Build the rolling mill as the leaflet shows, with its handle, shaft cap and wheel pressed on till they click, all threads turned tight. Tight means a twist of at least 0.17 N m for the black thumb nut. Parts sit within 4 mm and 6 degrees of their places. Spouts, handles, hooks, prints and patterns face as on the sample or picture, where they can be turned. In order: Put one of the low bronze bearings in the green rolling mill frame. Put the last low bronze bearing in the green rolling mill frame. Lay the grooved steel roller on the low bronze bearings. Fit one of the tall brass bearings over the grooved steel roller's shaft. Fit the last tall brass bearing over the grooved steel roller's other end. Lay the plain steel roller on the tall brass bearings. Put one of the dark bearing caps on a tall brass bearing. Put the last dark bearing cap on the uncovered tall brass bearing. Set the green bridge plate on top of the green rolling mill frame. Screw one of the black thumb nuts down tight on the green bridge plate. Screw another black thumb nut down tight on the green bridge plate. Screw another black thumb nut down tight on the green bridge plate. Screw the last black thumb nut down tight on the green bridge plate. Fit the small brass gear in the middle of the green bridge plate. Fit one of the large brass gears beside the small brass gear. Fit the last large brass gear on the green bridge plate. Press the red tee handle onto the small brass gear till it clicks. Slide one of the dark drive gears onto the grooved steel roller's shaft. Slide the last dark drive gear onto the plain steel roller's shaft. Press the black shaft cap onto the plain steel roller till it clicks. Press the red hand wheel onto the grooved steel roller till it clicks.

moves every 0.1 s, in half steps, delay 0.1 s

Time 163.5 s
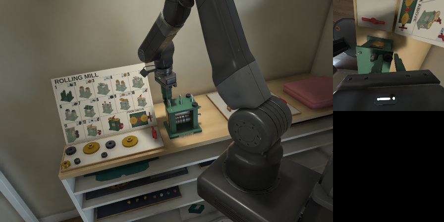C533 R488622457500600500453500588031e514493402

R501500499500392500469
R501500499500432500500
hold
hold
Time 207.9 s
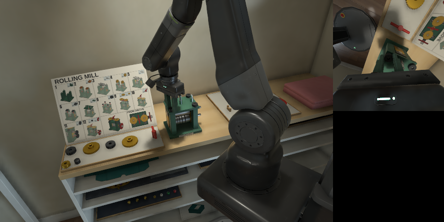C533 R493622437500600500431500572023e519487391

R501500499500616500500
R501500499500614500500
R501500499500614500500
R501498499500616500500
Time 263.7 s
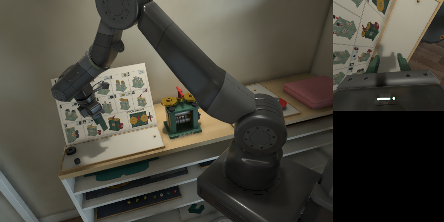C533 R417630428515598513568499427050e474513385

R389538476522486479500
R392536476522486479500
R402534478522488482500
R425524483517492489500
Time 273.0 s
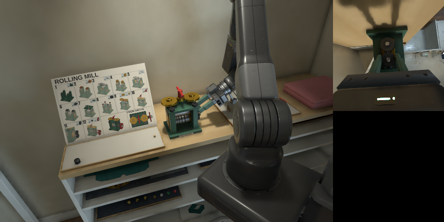C533 R520634454416550479525500403042e558514442

hold
R506496500
R516494502
R530486505
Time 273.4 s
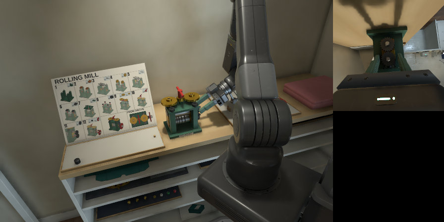C533 R521634455416550479525500403050e558514441

R544474508501500499500
R539452507503498494500
R518426499503498489500
R492408491505498485484
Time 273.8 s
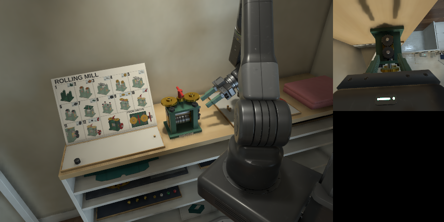C533 R529626456418553479525500403050e562510437

R468400484506498480500
R444408476505496476500
R423424465506496472500
R408444461508496470500
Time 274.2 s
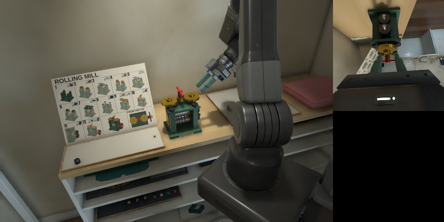C533 R520606453428566479527500404034e552492415

R398464456509496469500
R392486456509494469500
R392508456511494468500
R392528456511496468500
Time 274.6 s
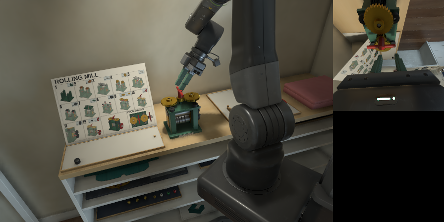C533 R498600443446582482531500405034e540483392

R392540456511496471500
R395546456511496471500
R396546458512496469500
R396546458512496469500
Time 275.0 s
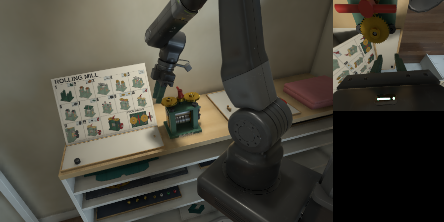C533 R476609434468594488534500406034e527484387

R395546456512496469500
R396544458512496469500
R396544458512496469500
R396544458512496472500
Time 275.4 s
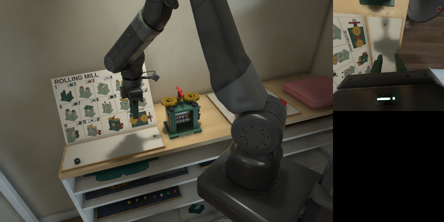C533 R453619425492600496537500407034e506490386

R398544459512496472500
R398542459513496471500
R398542459513496471500
R398542459513496471500
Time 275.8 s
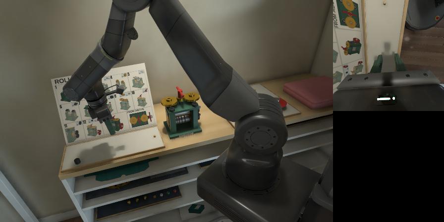C533 R430629416514599506540500408034e482504381

R399540461513496471500
R401540462513496471500
R403538462513496473500
R419530470512496478500
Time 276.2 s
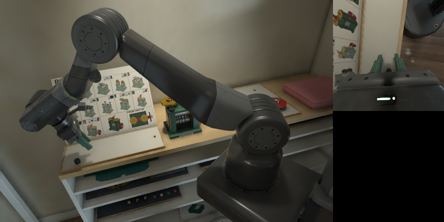C533 R408638408536592517543500410034e460527374

R444520479507498485500
R471510489504498493500
R490502496
R501498499500500500500
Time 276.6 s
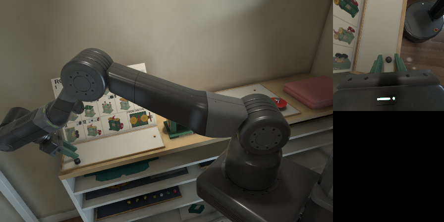C533 R397642404545587522544500410034e449547369

R503498500
hold
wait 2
R503496500
R503496503
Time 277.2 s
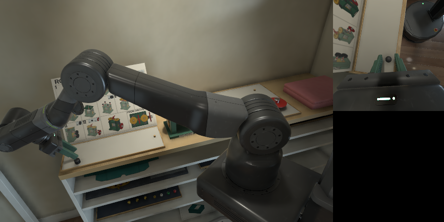C533 R397642404545586522544500410034e449548369

hold
R504498502
hold
hold
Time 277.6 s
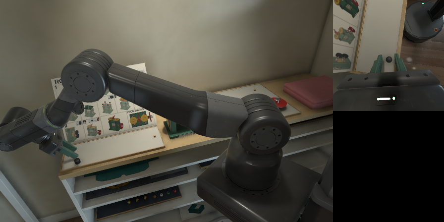C533 R397642404545587522544500410034e449547369

R503510500
R503522500
R501536499
R500540500
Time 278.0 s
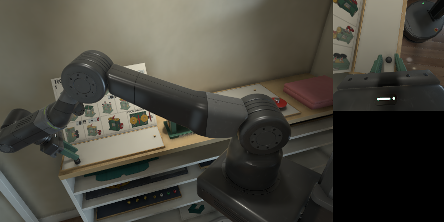C533 R397643404545586522544500410034e448549369

R503534500
R503518500
R503506500
hold
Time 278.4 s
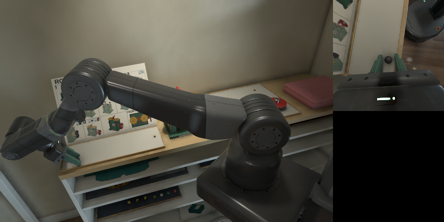C533 R397651404545586522544500410034e447553369

R503498500500500500466
hold
hold
hold
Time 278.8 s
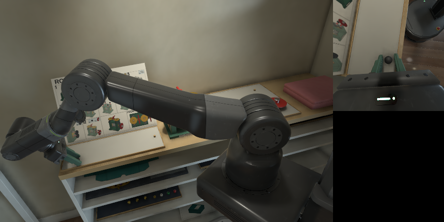C533 R397652404545586522544500410021e447554369

hold
hold
R503488500
R508476503500500503500
R528460509497500508500
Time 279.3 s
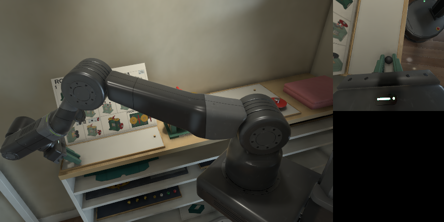C533 R397651404545586522544500410021e447553369

R552450520493502515500
R577446529490504521500
R597450535488504525500
R604452537487504529500
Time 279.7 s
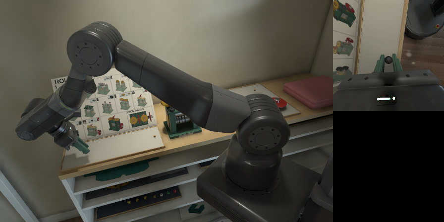C533 R409641409534593516543500410021e456534373

R605452538487504529500
R605454538485504528500
R605454538488504528500
R606452540488506528500
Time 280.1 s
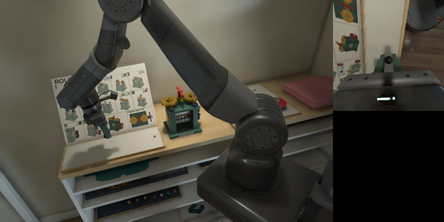C533 R429632416516599507540500409021e477509380

R606450540487506529500
R604450539487504529500
R604450539488504528500
R604452539489504529500
